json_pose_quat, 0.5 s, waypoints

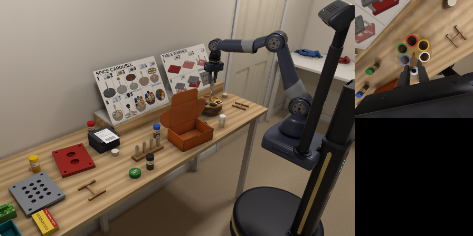R 570 130 215, -1 -1 -100, -38 -92 1, 22. Base. Camera -407 1464 902, 59 -63 -50, -71 -70 5
{"arm": {"position": [0.570, 0.130, 0.215], "rotation": [0.004, 0.981, -0.196, -0.004], "gripper": 0.022}, "base": [0.000, 0.000, 0.000]}

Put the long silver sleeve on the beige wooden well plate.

{"arm": {"position": [0.570, 0.130, 0.183], "rotation": [0.003, 0.981, -0.195, -0.002], "gripper": 0.011}}
